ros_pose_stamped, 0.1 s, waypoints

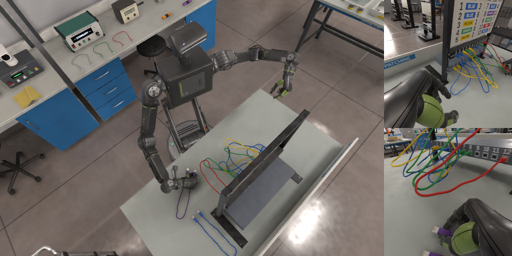R 463 -193 13, -47 43 -77, 67 74 0, 2, tips 18 34 124, 17 58 125, 7 44 66, -10 42 59, -22 41 53. L 331 422 284, -11 -63 -77, -99 17 1, 14, tips 15 -26 124, 15 -67 126, 7 -44 74, -10 -40 66, -21 -39 60. Base. Camera 859 -321 1322, -46 18 -87, 45 89 -6
right_pose: {position: {x: 0.4634, y: -0.1929, z: 0.0126}, orientation: {x: -0.338, y: -0.877, z: -0.124, w: 0.319}}
right_gripper: {position: 0.0023}
right_thumb: {thumb_x: 0.0177, thumb_y: 0.0338, thumb_z: 0.1243}
right_index: {index_x: 0.0166, index_y: 0.0582, index_z: 0.1250}
right_middle: {middle_x: 0.0068, middle_y: 0.0441, middle_z: 0.0658}
right_ring: {ring_x: -0.0101, ring_y: 0.0419, ring_z: 0.0587}
right_little: {little_x: -0.0217, little_y: 0.0406, little_z: 0.0532}
left_pose: {position: {x: 0.3311, y: 0.4217, z: 0.2840}, orientation: {x: 0.608, y: -0.717, z: 0.217, w: 0.263}}
left_gripper: {position: 0.0143}
left_thumb: {thumb_x: 0.0154, thumb_y: -0.0263, thumb_z: 0.1245}
left_index: {index_x: 0.0153, index_y: -0.0673, index_z: 0.1256}
left_middle: {middle_x: 0.0066, middle_y: -0.0438, middle_z: 0.0744}
left_ring: {ring_x: -0.0099, ring_y: -0.0401, ring_z: 0.0659}
left_little: {little_x: -0.0210, little_y: -0.0394, little_z: 0.0595}
base: {forward: 0.0000, left: 0.0000, turn_left: 0.000}

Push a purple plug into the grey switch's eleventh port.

right_pose: {position: {x: 0.4608, y: -0.1938, z: 0.0110}, orientation: {x: -0.338, y: -0.877, z: -0.121, w: 0.319}}
right_gripper: {position: 0.0000}
right_thumb: {thumb_x: 0.0157, thumb_y: 0.0508, thumb_z: 0.1181}
right_index: {index_x: 0.0180, index_y: 0.0444, index_z: 0.1198}
right_middle: {middle_x: 0.0068, middle_y: 0.0445, middle_z: 0.0647}
right_ring: {ring_x: -0.0097, ring_y: 0.0417, ring_z: 0.0590}
right_little: {little_x: -0.0215, little_y: 0.0405, little_z: 0.0534}
left_pose: {position: {x: 0.3321, y: 0.4215, z: 0.2839}, orientation: {x: 0.609, y: -0.718, z: 0.216, w: 0.261}}
left_gripper: {position: 0.0142}
left_thumb: {thumb_x: 0.0154, thumb_y: -0.0264, thumb_z: 0.1245}
left_index: {index_x: 0.0158, index_y: -0.0680, index_z: 0.1256}
left_middle: {middle_x: 0.0066, middle_y: -0.0439, middle_z: 0.0746}
left_ring: {ring_x: -0.0099, ring_y: -0.0400, ring_z: 0.0655}
left_little: {little_x: -0.0207, little_y: -0.0394, little_z: 0.0596}
base: {forward: -0.0001, left: 0.0002, turn_left: 0.000}
